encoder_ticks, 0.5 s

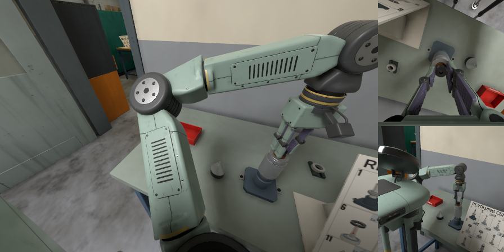R joints -50 118 59 111 51 104 83, 567 -109 209, 0 0 -100, -38 93 0, 24. Torso joints 599. Base. Camera 234 36 481, 71 33 -62, 42 -91 0
1482,3394,2723,3315,2632,3231,2994,24,599,0,0,2048

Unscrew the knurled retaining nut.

1474,3401,2725,3316,2629,3225,2272,13,600,0,0,2048
